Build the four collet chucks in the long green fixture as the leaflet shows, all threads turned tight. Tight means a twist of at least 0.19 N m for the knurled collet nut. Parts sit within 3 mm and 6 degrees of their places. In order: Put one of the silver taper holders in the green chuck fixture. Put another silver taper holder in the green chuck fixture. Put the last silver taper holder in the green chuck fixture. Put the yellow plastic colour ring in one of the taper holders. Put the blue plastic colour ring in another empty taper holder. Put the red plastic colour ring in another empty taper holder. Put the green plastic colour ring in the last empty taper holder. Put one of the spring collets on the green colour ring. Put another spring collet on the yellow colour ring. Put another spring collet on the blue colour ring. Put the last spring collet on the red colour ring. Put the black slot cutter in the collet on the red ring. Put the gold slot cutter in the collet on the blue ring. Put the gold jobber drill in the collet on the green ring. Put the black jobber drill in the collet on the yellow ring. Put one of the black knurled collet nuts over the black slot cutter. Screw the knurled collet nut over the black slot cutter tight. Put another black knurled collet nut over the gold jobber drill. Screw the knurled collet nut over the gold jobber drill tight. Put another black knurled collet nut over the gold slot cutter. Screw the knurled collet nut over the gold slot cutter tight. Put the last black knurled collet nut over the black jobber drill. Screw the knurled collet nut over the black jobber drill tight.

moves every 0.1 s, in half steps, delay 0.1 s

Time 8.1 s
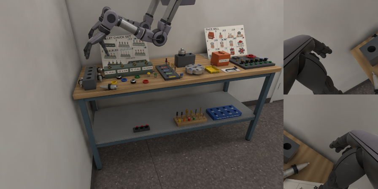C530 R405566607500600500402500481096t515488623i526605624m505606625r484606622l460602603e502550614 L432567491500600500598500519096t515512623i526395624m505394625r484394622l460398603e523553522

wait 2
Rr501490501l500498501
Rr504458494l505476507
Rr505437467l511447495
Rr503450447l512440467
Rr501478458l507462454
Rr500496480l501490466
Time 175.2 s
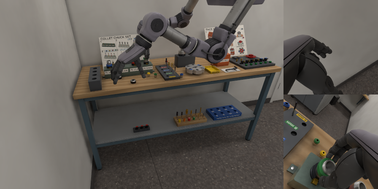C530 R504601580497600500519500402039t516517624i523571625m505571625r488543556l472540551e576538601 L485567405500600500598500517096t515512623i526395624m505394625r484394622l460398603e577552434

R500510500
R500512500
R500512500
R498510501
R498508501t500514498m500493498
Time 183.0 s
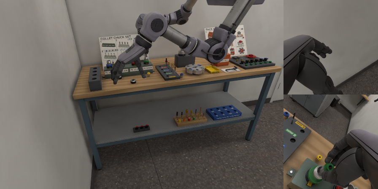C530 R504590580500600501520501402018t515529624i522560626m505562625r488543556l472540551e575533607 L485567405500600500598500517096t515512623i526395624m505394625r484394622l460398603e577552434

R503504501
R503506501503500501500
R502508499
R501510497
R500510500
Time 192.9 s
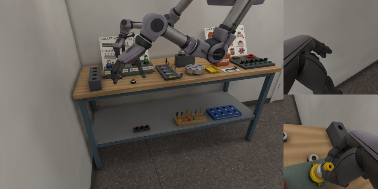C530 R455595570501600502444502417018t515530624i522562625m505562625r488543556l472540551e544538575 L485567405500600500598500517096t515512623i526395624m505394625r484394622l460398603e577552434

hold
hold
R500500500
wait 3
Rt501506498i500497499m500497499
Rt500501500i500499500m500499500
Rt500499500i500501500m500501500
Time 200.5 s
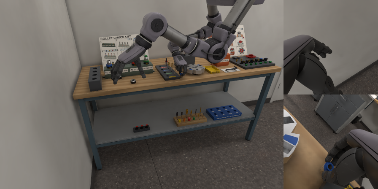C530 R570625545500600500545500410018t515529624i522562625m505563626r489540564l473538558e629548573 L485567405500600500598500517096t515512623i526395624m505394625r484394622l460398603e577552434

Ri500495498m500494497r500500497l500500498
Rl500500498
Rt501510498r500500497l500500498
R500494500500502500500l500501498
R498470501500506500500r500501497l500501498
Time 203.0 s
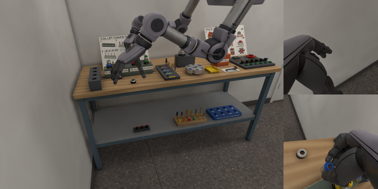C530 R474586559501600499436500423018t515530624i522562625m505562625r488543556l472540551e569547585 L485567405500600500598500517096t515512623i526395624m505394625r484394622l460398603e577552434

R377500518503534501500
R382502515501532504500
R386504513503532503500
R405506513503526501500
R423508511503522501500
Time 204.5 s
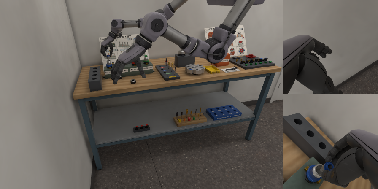C530 R430590566500600500410500456018t515530624i522562625m505562625r488543556l472540551e528528561 L485567405500600500598500517096t515512623i526395624m505394625r484394622l460398603e577552434

R498502494503500497500
R501504496
R499504496504500499500
R499504498504500499500
R499504496503500497500
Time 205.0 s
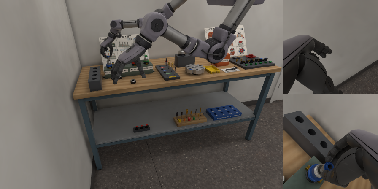C530 R430591565502600502410503456018t515530624i522562625m505562625r488543556l472540551e527528560 L485567405500600500598500517096t515512623i526395624m505394625r484394622l460398603e577552434

R499506498
R499508498
R500510500
R500510500
R500510500
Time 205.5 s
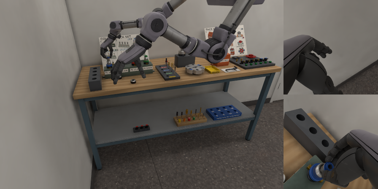C530 R430593565503600504410505456018t515530624i522562625m505562625r488543556l472540551e526526558 L485567405500600500598500517096t515512623i526395624m505394625r484394622l460398603e577552434

R499510498
R499510498
R500510500
R501510502
R500508500
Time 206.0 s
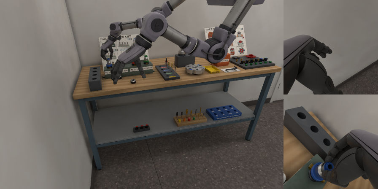C530 R430596565503600503410505456018t515530624i522562625m505562625r488543556l472540551e525524558 L485567405500600500598500517096t515512623i526395624m505394625r484394622l460398603e577552434

hold
R500500500
hold
Rt500513496m500494498
Rt500507498i500497499m500497499
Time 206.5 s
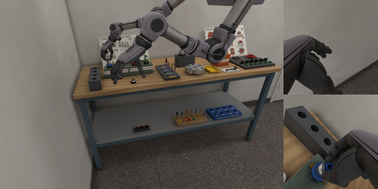C530 R430596565503600503410505456018t515530624i522562625m505562625r488543556l472540551e524524557 L485567405500600500598500517096t515512623i526395624m505394625r484394622l460398603e577552434

Rt501500500i500499500m500499500
Rt500499500i500501500m500501500
Ri500501500
R500492500t500499500i500501500m500501500
R500478500i500501500m500502500
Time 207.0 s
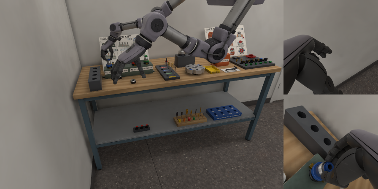C530 R430596565503600503410505456021t515527624i522563625m505564625r488543556l472540551e524524557 L485567405500600500598500517096t515512623i526395624m505394625r484394622l460398603e577552434

R500476500t500496500i500505500m500505500
R502488499t500493500i501509500m500509500r500498505l500499504
Rt500491500i501510500m500510500r500497506
R500500500i501507500r500497507l500499505
Rr500499505l500499504
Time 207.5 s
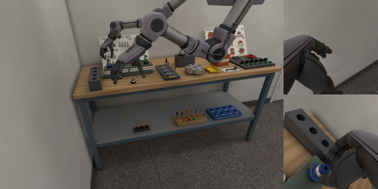C530 R430593565503600504410505456039t515520625i523573625m505574625r489540561l473539555e526526558 L485567405500600500598500517096t515512623i526395624m505394625r484394622l460398603e577552434

Ri500502500r500500504l500499504
R503490508502502499500t500499500i500502500m500502500
R509472524507506495500t500498500i500503500m500502500
R521468548507516489500m500502500
R537478568505528485500
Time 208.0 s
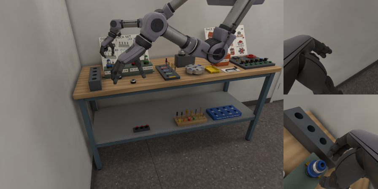C530 R432589569506600506409508460046t515517624i523577625m505577625r489540566l473538559e528528560 L485567405500600500598500517096t515512623i526395624m505394625r484394622l460398603e577552434

R555490582505536485500
R571498591505544483500
R580504593505548483500
R582506587505550485500
R586506580507550489500
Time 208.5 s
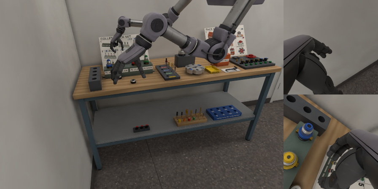C530 R450587592522597505403522498047t515516624i523578625m505578625r489540566l473538559e540536573 L485567406500600500599500517096t515512623i526395624m505394625r484394622l460398603e577552434

R591506576507552491500
R594504566508552493500
R593502558509552495500
R597504552510552499500
R596504544511550500500
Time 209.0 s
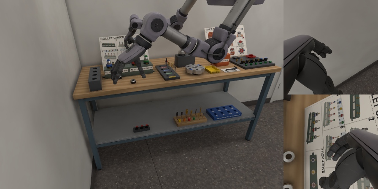C530 R479588611529596499418525551047t515516624i523578625m505578625r489540566l473538559e567541593 L485567405500600500598500517096t515512623i526395624m505394625r484394622l460398603e577552434

R599504535511550502500
R606506528513552506500
R610510522513552508500
R611514513512550510500
R615518506511550513500
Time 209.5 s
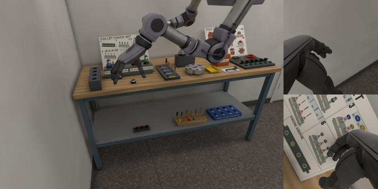C530 R505589618522597499446513583047t515516624i523578625m505578625r489540566l473538559e588536606 L485567405500600500598500517096t515512623i526395624m505394625r484394622l460398603e577552434

R621526501508550516500
R622538503506548517500
R614548510504546518500
R603558514504542516500
R588566520502536512500
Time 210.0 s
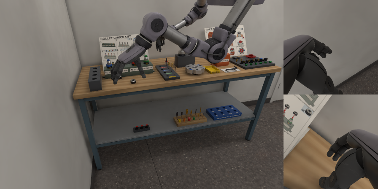C530 R536599619505600500487501599047t515516624i523578625m505578625r489540566l473538559e611525614 L485567405500600500598500517096t515512623i526395624m505394625r484394622l460398603e577552434

R566566517501526508500
R542558510501516504500
R527550505501510502500
R515540501
R509528501500502500500
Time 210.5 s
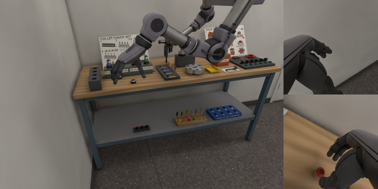C530 R550615623500600500506500600047t515516624i523578625m505578625r489540566l473538559e623531604 L485567405500600500598500517096t515512623i526395624m505394625r484394622l460398603e577552434

R504512501
hold
hold
hold
R496512499t500504500i500497500m500496500
R494524500t500506500i500495500m500495500
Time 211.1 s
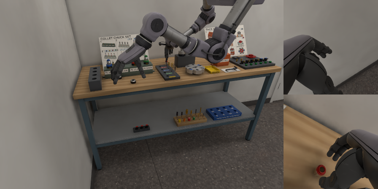C530 R551618623500600500506500600047t515516624i523578625m505578625r489540566l473538559e623534602 L485567405500600500598500517096t515512623i526395624m505394625r484394622l460398603e577552434

R495526498m500495500
R497520499t500505500i500496500m500495500
R500518500t500504500i500496500m500495500
R500516500t500504500i500496500m500495500
R500510500t500504500i500496500m500495500
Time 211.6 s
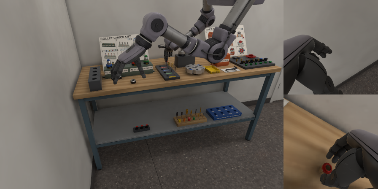C530 R550624623500600500506500600032t515524625i523571625m505569625r489540566l473538559e622539596 L485567405500600500598500517096t515512623i526395624m505394625r484394622l460398603e577552434

Rt500505500i500496500m500495500
Rt500505500i500496500m500495500
R500500500499502498500t500505500i500496500m500495500
Rt499500500i500496501m500499500
R500500500500500500500i500496500
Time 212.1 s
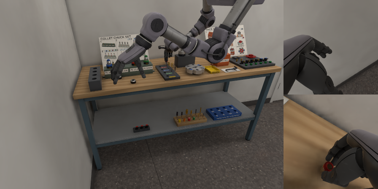C530 R550625623500600500507500600021t516528625i522565625m505564626r489540566l473538559e622539596 L485567405500600500598500517096t515512623i526395624m505394625r484394622l460398603e577552434

Ri500495500
hold
Rt501508498i500498499m500496498
Rt501513497i500497499m500495498r500501498l500500498
Rt502515496i500495498m500494498r500500497
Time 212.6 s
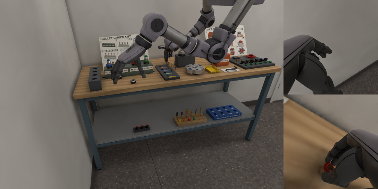C530 R550625623500600500507500600020t515527625i522562626m505563625r489540566l473538559e622539596 L485567405500600500598500517096t515512623i526395624m505394625r484394622l460398603e577552434

Rt501511497m500495498r500500497l500500497
R500494500t501509498r500500497
R498470501500498500500r500500497l500500498
R496440501i500495499r500500497l500500498
R491414499500496500500t501511497r500501497l500500498
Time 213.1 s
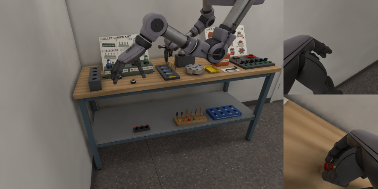C530 R550620622500600500506500600018t515529624i522562625m505563625r489540560l473538555e622535601 L485567405500600500598500517096t515512623i526395624m505394625r484394622l460398603e577552434

R486400490500492500500t501512497m500494498r500501497l500501498
R471394478500492500500t501513496i500494498l500501498
R455396469499492498500t502514496m500493498r500501498l500501498
R433412454499490498500l500501498
R417438445499490498500r500501499
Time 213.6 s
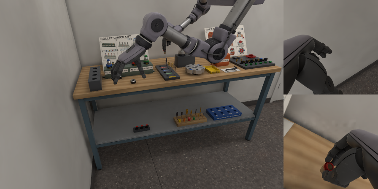C530 R541593617500600501499499600018t515530624i522562625m505563626r488542557l472539552e613517618 L485567406500600500598500517096t515512623i526395624m505394625r484394622l460398603e577552434

R409466435500492500500
R399484430500492500500
R398496428500492500500
R395498427500492500500
R398500428500492500500
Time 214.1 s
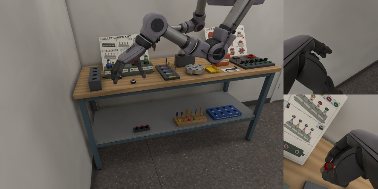C530 R518586602500600500492500600018t515530624i522562625m505563626r488542556l472540551e601548590 L485567405500600500598500517096t515512623i526395624m505394625r484394622l460398603e577552434

R398502428500490500500
R400502429501490502500
R407502436501492502500
R421506445501494502500
R436508457501494502500
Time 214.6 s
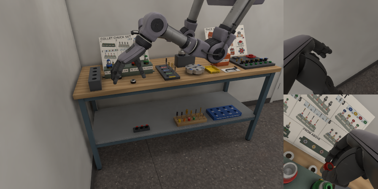C530 R491587583501600500484501599018t515530624i522562625m505563626r488542556l472540551e574557559 L485567405500600500598500517096t515512623i526395624m505394625r484394622l460398603e577552434

R454512467
R469514477501498502500
R483510487500498500500t500511497m500494497r500501500
Rt500509498i500495499m500495498
hold
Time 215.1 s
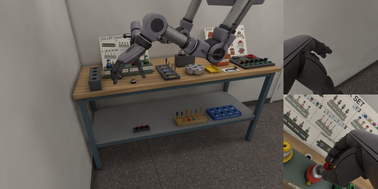C530 R479590575501600500481500598018t515530624i522562625m505563626r488543556l472540551e564555549 L485567405500600500598500517096t515512623i526395624m505394625r484394622l460398603e577552434

hold
hold
hold
R498502501
R499504503499500503500
R499504503
